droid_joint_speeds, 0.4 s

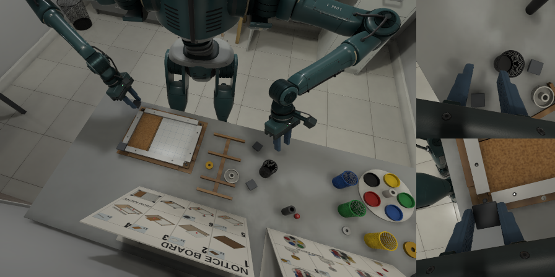R joints 67 92 -112 138 -114 43 -30, 229 -260 72, 7 35 -93, 98 -20 0, 33. L joints 92 69 -111 126 -126 79 104, 414 335 152, 32 27 -91, 64 -77 0, 34. Torso joints 434. Base. Camera 732 98 775, -45 -3 -89, -9 100 1

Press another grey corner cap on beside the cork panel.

[-0.01, 0.00, -0.01, -0.01, 0.01, -0.03, -0.05, 1.00, 0.00, 0.00, 0.00, 0.00, 0.00, 0.00, 0.00, 0.69, 0.000, 0.000, 0.000, 0.000]
